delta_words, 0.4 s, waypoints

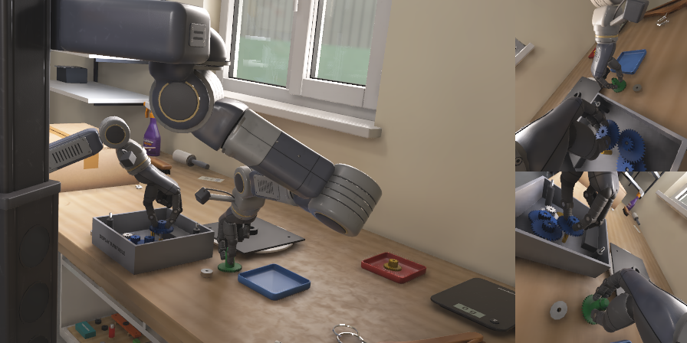R -22 491 1210, 4 100 -2, -30 3 95, 15, tips 15 29 125, 24 56 125, 6 62 125, -10 43 56, -22 41 51. L -185 436 1249, 1 100 0, -97 1 -26, 11, tips 15 -33 124, 24 -60 126, 6 -58 125, -10 -43 56, -22 -42 51. Base. Camera 523, 2 23 97, 100 -9 0

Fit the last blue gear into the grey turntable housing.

R right 0 tipaway 0 open 16t500492500i500513500m500509500r500499502l500499501 L down 8 close 11t502484495i498511496m500507497r500501500l500500500 B500500500
